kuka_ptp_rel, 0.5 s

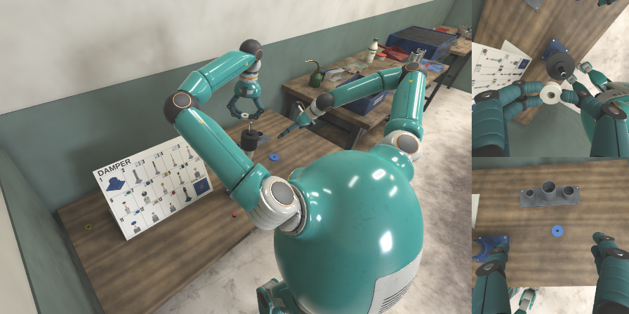R joints 127 80 -118 128 -110 45 -22, 487 -208 245, 49 14 -86, 26 -97 -2, 126, tips 0 -75 146, 12 74 147, -12 74 147. L joints 121 54 -70 95 -65 104 -62, 429 89 423, -1 2 -100, -69 -72 -1, 23, tips 0 22 129, 12 -18 131, -12 -17 131. Torso joints 463. Base. Camera -243 507 921, 65 -38 -66, -47 -88 5

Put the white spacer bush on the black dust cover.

R: PTP_REL {A1 0.13, A2 0.18, A3 0.00, A4 0.12, A5 0.02, A6 0.05, A7 -0.06}
L: PTP_REL {A1 1.87, A2 -2.76, A3 -1.53, A4 -1.19, A5 0.91, A6 -1.67, A7 -1.23}
L: GRIP(8.0)
